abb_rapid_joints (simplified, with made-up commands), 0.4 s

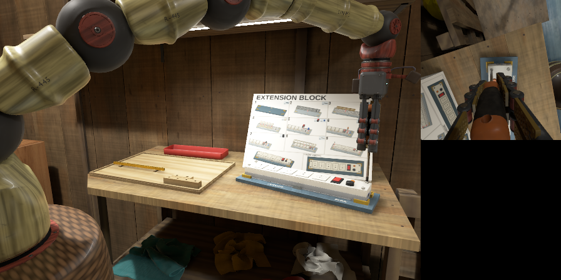R joints 27 54 6 40 0 79 -120, 758 -373 957, 0 0 -100, -100 -5 0, 27. Torso joints 140. Base. Camera -48 -530 1130, 74 64 -21, 65 -76 -2
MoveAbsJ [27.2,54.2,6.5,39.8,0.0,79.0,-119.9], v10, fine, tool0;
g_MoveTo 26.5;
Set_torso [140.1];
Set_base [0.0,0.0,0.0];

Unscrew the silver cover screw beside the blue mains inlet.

MoveAbsJ [27.4,53.2,7.0,41.0,0.1,78.4,-166.6], v20, fine, tool0;
g_MoveTo 0.0;
